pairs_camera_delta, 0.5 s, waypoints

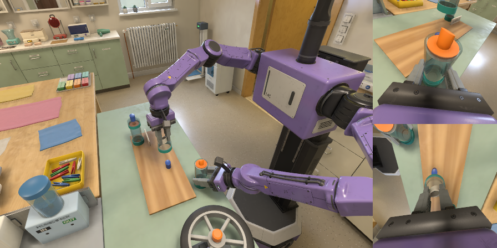R -90 59 763, 3 80 60, -85 33 -40, 24. L 55 204 753, -74 14 66, 51 -53 68, 50. Base. Camera 658, -4 -80 -60

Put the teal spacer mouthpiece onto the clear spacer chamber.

R: position x=+105 y=+1 z=-90 rotation rx=-1.8 ry=-44.4 rz=-33.8 grip=-24 | L: position x=+0 y=+2 z=+1 rotation rx=-0.1 ry=+0.1 rz=-0.2 grip=-8 | base forward=+0 left=+0 turn_left=+0.0
